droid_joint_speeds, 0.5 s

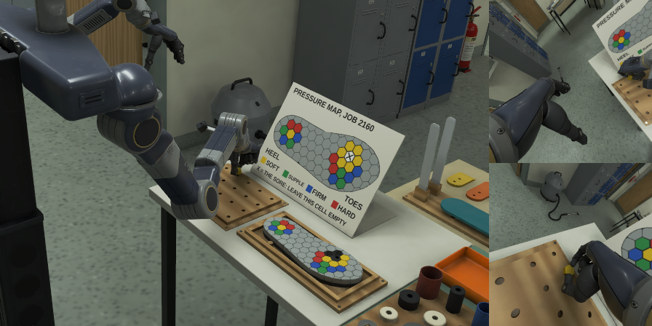R joints -6 38 -30 64 16 -60 4, 590 32 877, 0 0 -100, 87 49 0, 8, tips 18 30 107, 18 62 108, 6 43 66, -9 40 59, -21 40 53. L joints 58 78 -56 112 63 -100 40, 473 251 1170, 0 0 -100, -100 0 0, 96, tips 15 12 123, 21 -106 124, 4 -106 125, -13 -107 122, -28 -104 102. Torso joints 654. Base. Camera -508 -1211 1846, 58 65 -49, 76 -64 6

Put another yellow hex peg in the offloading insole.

[0.16, -0.05, 0.04, 0.27, 0.05, -0.22, -0.13, 1.00, 0.000, 0.000, 0.000, 0.000, 0.000, 0.000, 0.000, 0.002, -0.007, -0.002, 0.002, -0.003, -0.001, 0.002, -0.002, 0.00, 0.00, 0.00, 0.00, 0.00, 0.00, 0.00, 0.00, 0.000, 0.000, 0.000, 0.000, 0.000, 0.000, 0.000, 0.000, 0.000, 0.000, 0.000, 0.000, 0.000, 0.000, 0.000, 0.000, 0.000, 0.000, 0.000]
